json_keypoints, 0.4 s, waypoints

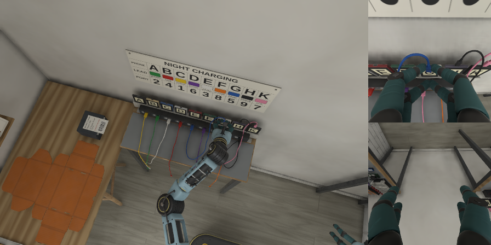R 391 -350 1056, 57 0 -82, 0 100 0, 112, tips 19 -66 131, 19 66 131, -19 66 131, -19 -66 131. L 714 237 1015, 80 0 -60, 0 -100 0, 5, tips 18 9 130, 19 -13 130, -19 -5 130, -19 5 130. Base. Camera 267 294 2227, 32 10 -94, 28 -96 0
{"right": {"points": [322.3, -349.6, 1154.4, 390.7, -415.5, 1055.8, 390.9, -283.8, 1055.9], "thumb": [18.6, -65.9, 131.1], "index": [18.6, 65.8, 131.2], "middle": [-18.6, 65.8, 131.2], "ring": [-18.6, -65.8, 131.2]}, "left": {"points": [618.2, 237.0, 1086.9, 714.4, 224.6, 1015.1, 714.4, 249.8, 1015.2], "thumb": [18.0, 8.8, 129.7], "index": [18.6, -12.6, 130.5], "middle": [-18.6, -4.9, 129.8], "ring": [-18.6, 4.7, 129.9]}, "base": [0.0, 0.0, 0.000]}

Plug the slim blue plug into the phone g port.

{"right": {"points": [322.2, -349.1, 1154.9, 390.4, -414.9, 1056.2, 390.4, -283.2, 1056.3], "thumb": [18.6, -65.8, 131.2], "index": [18.6, 65.7, 131.2], "middle": [-18.6, 65.7, 131.2], "ring": [-18.6, -65.7, 131.2]}, "left": {"points": [651.7, 236.6, 1084.4, 746.5, 226.7, 1010.9, 746.6, 246.7, 1011.0], "thumb": [19.0, -12.2, 118.7], "index": [17.6, 22.4, 106.5], "middle": [-18.6, 25.5, 107.2], "ring": [-18.6, -26.7, 106.1]}, "base": [-0.1, -0.2, 0.000]}
